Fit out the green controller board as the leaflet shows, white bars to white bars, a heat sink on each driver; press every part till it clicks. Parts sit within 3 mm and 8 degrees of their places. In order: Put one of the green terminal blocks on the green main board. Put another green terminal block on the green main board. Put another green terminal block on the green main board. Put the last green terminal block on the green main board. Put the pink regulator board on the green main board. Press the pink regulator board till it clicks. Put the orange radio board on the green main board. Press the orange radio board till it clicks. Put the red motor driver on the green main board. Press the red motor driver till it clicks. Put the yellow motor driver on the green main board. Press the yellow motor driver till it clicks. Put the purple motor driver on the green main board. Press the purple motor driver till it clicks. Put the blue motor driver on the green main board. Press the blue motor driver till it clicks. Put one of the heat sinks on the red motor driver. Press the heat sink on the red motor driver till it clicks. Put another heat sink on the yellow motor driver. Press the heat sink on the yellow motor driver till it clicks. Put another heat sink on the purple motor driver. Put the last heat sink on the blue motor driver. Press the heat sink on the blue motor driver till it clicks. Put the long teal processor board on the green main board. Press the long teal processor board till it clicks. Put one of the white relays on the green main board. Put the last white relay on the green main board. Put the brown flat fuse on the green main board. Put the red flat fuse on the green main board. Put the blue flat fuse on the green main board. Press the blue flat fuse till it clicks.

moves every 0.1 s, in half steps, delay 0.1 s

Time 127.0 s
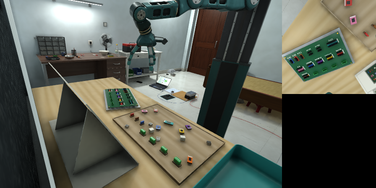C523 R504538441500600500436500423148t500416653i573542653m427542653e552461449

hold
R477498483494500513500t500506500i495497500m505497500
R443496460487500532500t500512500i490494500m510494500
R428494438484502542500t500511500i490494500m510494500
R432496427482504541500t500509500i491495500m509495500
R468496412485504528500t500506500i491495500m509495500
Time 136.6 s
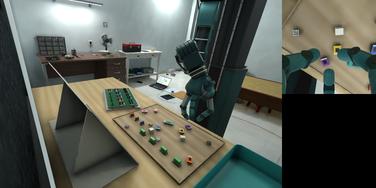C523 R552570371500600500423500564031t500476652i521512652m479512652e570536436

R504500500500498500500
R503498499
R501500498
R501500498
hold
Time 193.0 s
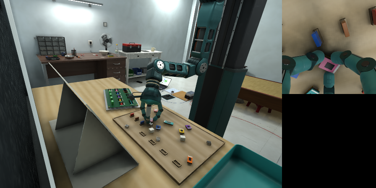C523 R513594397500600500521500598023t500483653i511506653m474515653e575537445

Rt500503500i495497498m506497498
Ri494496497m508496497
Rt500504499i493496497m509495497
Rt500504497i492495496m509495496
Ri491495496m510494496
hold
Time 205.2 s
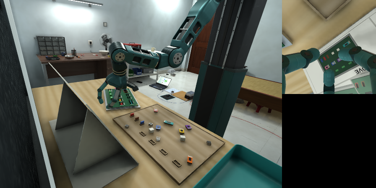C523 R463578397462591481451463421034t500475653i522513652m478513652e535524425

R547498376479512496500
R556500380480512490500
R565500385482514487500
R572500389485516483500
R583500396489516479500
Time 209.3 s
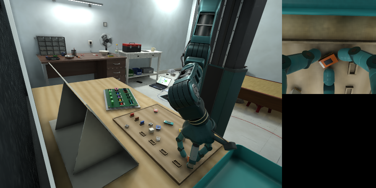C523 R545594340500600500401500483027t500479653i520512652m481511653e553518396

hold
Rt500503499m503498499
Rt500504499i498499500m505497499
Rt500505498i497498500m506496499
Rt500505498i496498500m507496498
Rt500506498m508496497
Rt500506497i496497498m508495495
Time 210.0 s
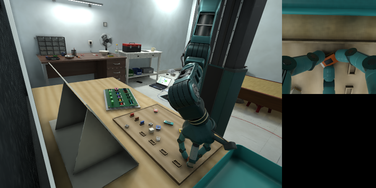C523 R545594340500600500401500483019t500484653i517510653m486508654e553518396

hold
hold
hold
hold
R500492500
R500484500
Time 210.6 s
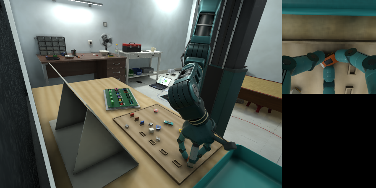C523 R545594340500600500401500483018t500484652i517510653m486508653e553518396

R498466499
R493450500501506498500
R465444504501532498500
R433450513500560500500
R408470534500578500500
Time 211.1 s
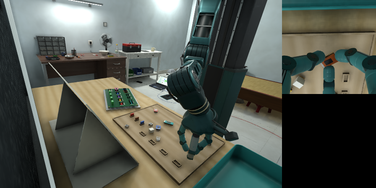C523 R542584341500600500400500493018t500484652i517510653m486508653e553520399

R396490558500586500500
R396500576500582500500
R403502588500574500500
R409502597500568500500
R414500600502564501500
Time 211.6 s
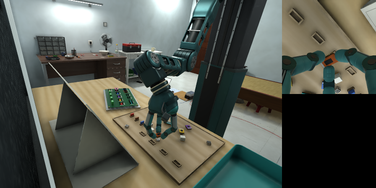C523 R516580356501600500420501560018t500484652i517510653m486508653e547526415

R419500603502558501500
R424500606501554503500
R427500610501552503500
R430500612502550501500
R432500613502548501500
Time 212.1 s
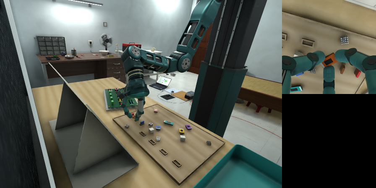C523 R494580384500600499463501593018t500484652i517510653m486508653e546531430

R436502614502546501500
R438502615502546501500
R439500617502544501500
R440500618502542501500
R443500618503540499500
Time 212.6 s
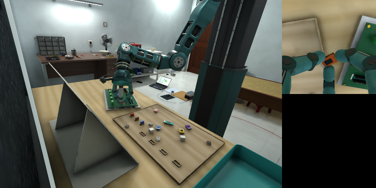C523 R477580415500600499505501600018t500484652i517510653m486508653e543531441

R445500619503540499500
R445500619502538501500
R447500620502538501500
R448498621502538501500
R450498622502536501500
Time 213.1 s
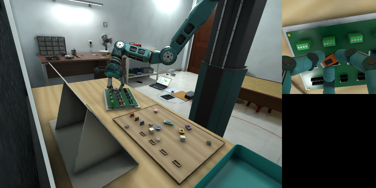C523 R462580446501600499541500591018t500484652i517510653m486508653e534526452

R453502621502534501500
R455508613502532501500
R463518597502528501500
R476528561502518501500
R491536525
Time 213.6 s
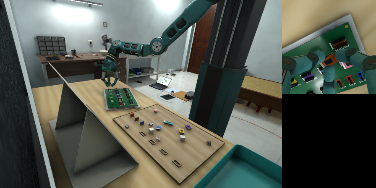C523 R450582477501600499567500575018t500484652i517510653m486508653e522516466

R497526505
hold
R499500497502500501500
R501500498
hold
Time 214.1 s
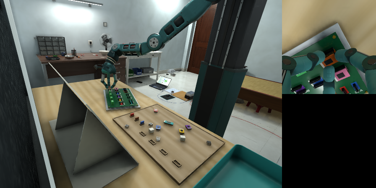C523 R449587480500600500569500572018t500484652i517510653m486508653e520512468

hold
R501502498503500502500
R501506498505500503500
R501508498
R500508500
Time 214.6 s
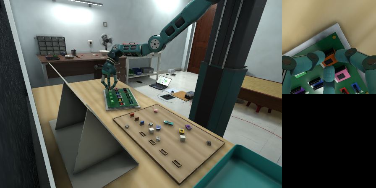C523 R449588480499600502569499572018t500484652i517510653m486508653e521514467

R500508500
R500506500
R500504500
hold
hold
Rt500488500i506503500m492505500
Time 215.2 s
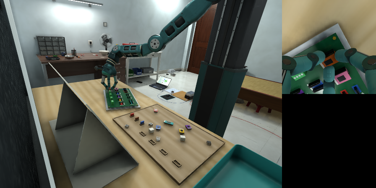C523 R449589480499600502569499572018t500484652i517510653m486508653e521514467

Rt500488498i509505500m492505499
Rt500489497i510506500m492505499
Rt500497500i503502500m496502500
Rt500502502i498499500m500500501
Rt500504502m502499501
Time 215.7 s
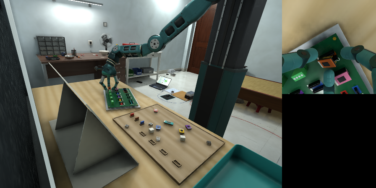C523 R449590480499600502569499572039t500472650i526515653m478513652e521514467

R500500500
Rt500502500
hold
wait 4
R502500501
hold
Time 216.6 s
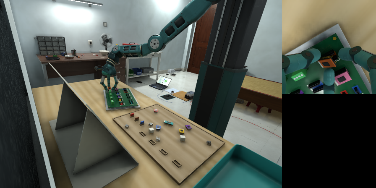C523 R449589480499600502569499572032t500476652i522513653m480512653e521514467

hold
hold
R501480498t500504500i495497500m504497500
R501464498500502500500
R501468498500518500500t500504501i495497500m505497500
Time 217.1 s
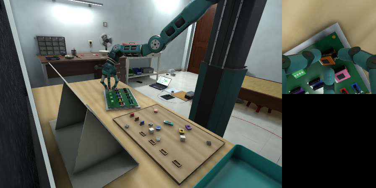C523 R449587480499600503569499572027t500478652i520512653m481511653e521514467

R504482498498538499500t500504501i495497500m505497500
R504492498497546501500t500505500i495497500m505497500
R501496498497546501500t500506500i495497500m505497500
R498498499498546499500t500506500i495497500m505497500
R497500501498544499500i497498499m502499499
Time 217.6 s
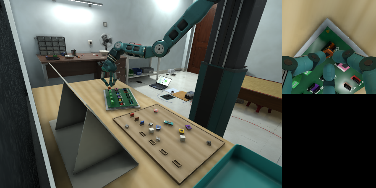C523 R450583480500600501590500544011t500486653i513507653m489507653e527520464

R500504500499528502500t500507496i491495495m509495495
R502506501500510500500t500502500i497499500m501499500
R500508500t500504498i495497498m504497498
R500512500500500500500i496498498m504498498
R500512500t500499501i501500501m499501501
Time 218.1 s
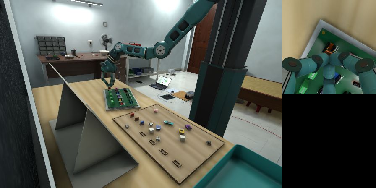C523 R450585480500600500596500529000t500491652i507504652m493504651e528521462

R500512500
R500510500t500499501
R500510500
R500512500
R500514500
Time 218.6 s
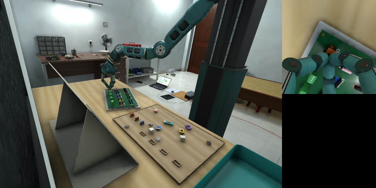C523 R450587480500600500596500529002t500490653i508505652m492505652e528521462

R501520498
R501528498
hold
Ri502501502
R501510498
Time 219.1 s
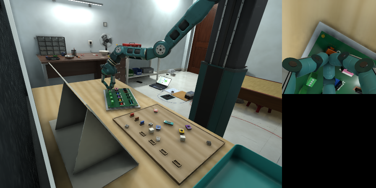C523 R450588480499600500596501528001t500490653i507504652m492505652e528520463

R501502498i503501502m499501502
R501490498
R501480498m498501501
R500470500i501500500
R502468501i499500499m500500499
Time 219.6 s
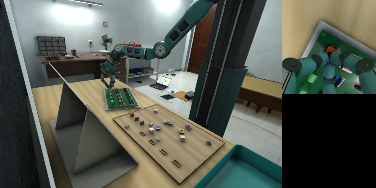C523 R450586480500600500596500529004t500490653i509505653m491505653e529521462

R502480501
R500494500
hold
hold
R500498500
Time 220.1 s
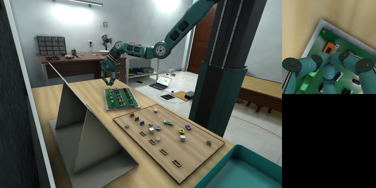C523 R450582480500600500596500529003t500490653i509505652m491505652e529521462

R500488500e500490500
R500472500e500474500
R500460500e500462500
R501458498e500458500
R503466499e500460500
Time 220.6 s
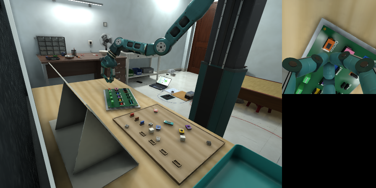C523 R450576480500600500596500529003t500490653i509505652m491505652e529517462

R500480500e500474500
R500494500
hold
hold
hold
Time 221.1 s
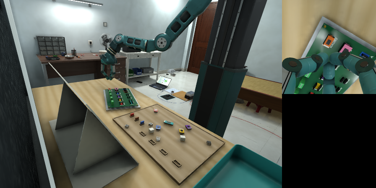C523 R450572480500600500596500529003t500490653i509505652m491505652e529511462

R519500484500492500500t500499500i501501500
R542500467500482500500t500493500i506503500m495503500
R565500449500470500500t500488500i510506500m490506500
R578498435500464500500t500487499i512507500m488507500
R589500426500458500500
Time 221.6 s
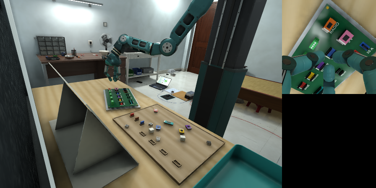C523 R460572472499600500590501543019t500481653i515509652m485509652e536517459

R595502420501456498500t500496500
R599502420499454497500
R599500420499454497500
R598500418498454499500
R598502418498454499500
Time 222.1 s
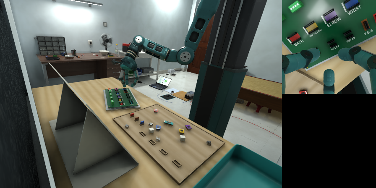C523 R485572452499600501566500575033t500475652i522513652m478512652e558525450

R600504419499452497500
R597506419499452497500
R596514421499454497500
R595526423498456499500
R583544431498462499500
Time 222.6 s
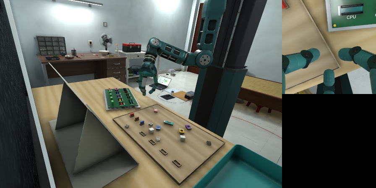C523 R511574430499600501529499596034t500475652i522513652m478513652e580527445

R567556445498470499500
R543558465498480499500
R521552482498490499500
R506532494
R501510498498500499500
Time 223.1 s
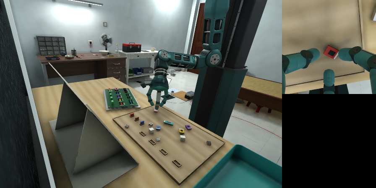C523 R524587420499600501509499600034t500475652i522513652m478513652e591526447

hold
hold
R500502504
R497506508500498500500
R497512505
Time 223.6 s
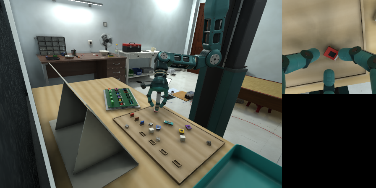C523 R524588420500600500509500600034t500475652i522513652m478513652e591526447

R499516502
R500518500
R500520500
R500516500
R500510500
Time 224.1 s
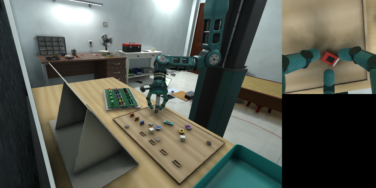C523 R523593421500600500508500600034t500475652i522513652m478513652e590526447

hold
R498502499
hold
R500500500
Rt500507500i493496500m506496500
hold
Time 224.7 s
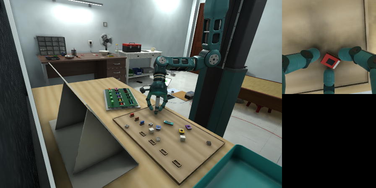C523 R523594421500600500508500600033t500475653i522513652m478512652e590526447

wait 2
Ri497498500m504498500
Rt500502500i495497499m506497499
Ri494497498m507496498
Rt500503499i493496497m508496497
Ri493496496m508495496
Rt500503498i492495495m509495495
hold
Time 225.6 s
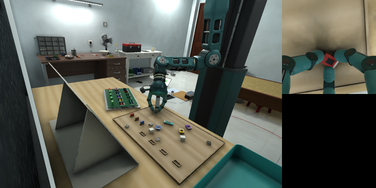C523 R523593421500600500508500600020t500482653i516509653m484509653e590526447

hold
hold
R500492500
R500484500
R497468501
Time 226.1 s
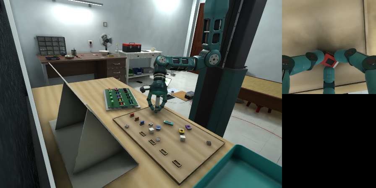C523 R523592421500600500508500600020t500482652i516509652m484509653e590526447

R489452498500494500500
R456448491500474500500
R421454484500450500500
R392470477500430500500
R377486475502420501500
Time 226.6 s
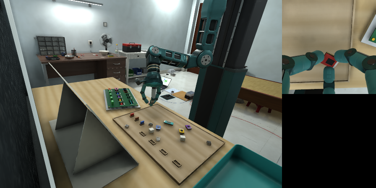C523 R512581418499600500483500599020t500482652i516509652m484509653e579527445

R371494476502420508500
R376494477501422517500
R380494477501422524500
R384494477503420525500
R400498483506416520500
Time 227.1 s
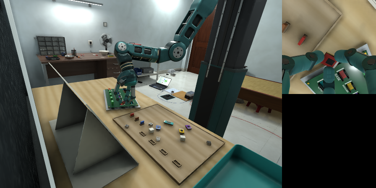C523 R479580412486599498422490562020t500482652i516509652m484509653e541519438

R420500488510412514500
R448500496514408504500
R474500505518406497500
R496500514517408492500
R509500520516408489500
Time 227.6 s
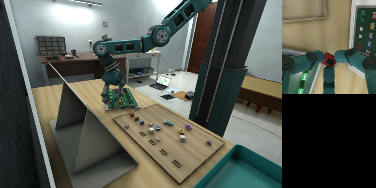C523 R463580411484599495403483483020t500482652i516509652m484509653e518503429

R514500527515408491500
R516502531512406491500
R523504538511408490500
R531502545509408489500
R532502551507406493500
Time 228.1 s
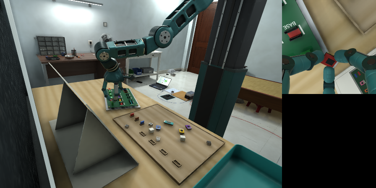C523 R468580419497600498448496415020t500482652i516509652m484509653e519504426

R530502554505408496500
R526506556504412498500
R522514551503422499500
R516530536502448501500
R508540517500474500500
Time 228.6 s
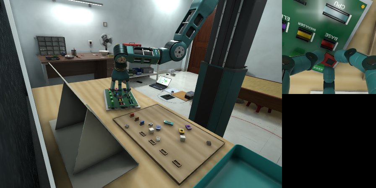C523 R474582433501600500522500403020t500482652i516509652m484509653e540519434

R502530504
R500512500
R500502500
hold
R502500501499500502500
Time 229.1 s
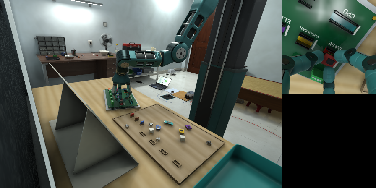C523 R475587434501600500529500404020t500482652i516509652m484509653e543520436

R502502501
R502506501499500502500
R500508500
R501510498
R500508500
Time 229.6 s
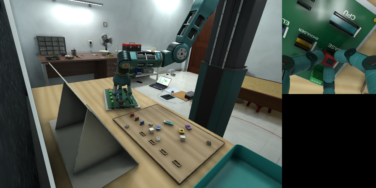C523 R475588435500600499529500404020t500482652i516509652m484509653e543520436

R500506500
hold
hold
Rt500495500i506503500m494504500
Rt500491500i510506500m490506500
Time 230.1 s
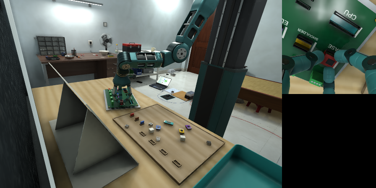C523 R475589435499600499529500404020t500482652i516509652m484509653e543520436

Rt500489500i509505499m491505499
Rt500497500i505503500m495503500
R500500500t500502500i500500501m501500500
Ri498499501
Ri497498500m503498500
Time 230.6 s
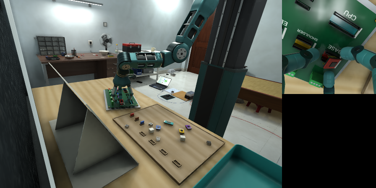C523 R475590435500600499529500404037t500475652i525514652m476514652e543520436

Ri498499500
hold
hold
R500482500t500504500i496498500m504498500
R501464498500502500500
R502468497500514500500t500504500i496497500m504498500
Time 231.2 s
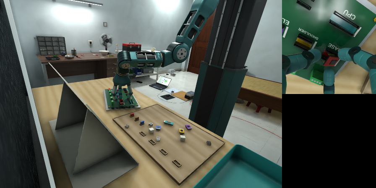C523 R475587435499600499529500404029t500478652i521512653m480512652e543520436

R503484492500528500500t500504500i496497500m504498500
R501492494500534500500i496497500m504498500
R499496497501536498500t500504501i495497500m504498500
R500498500501536498500t500504501i495497500m504498500
R500498500501536498500t500504500i495497500m504498500
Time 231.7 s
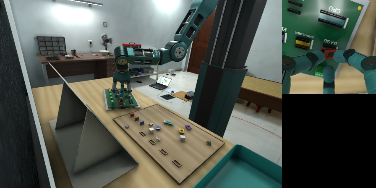C523 R475583433499600500503500400016t500484653i514508653m485508652e540519435

R500500500501536498500t500505500i495497500m504498500
R500500500500534500500m504498500
R500504500500520500500t500506497i492496496m507496496
R500506500t500501500i499499500m502499500
R500510500
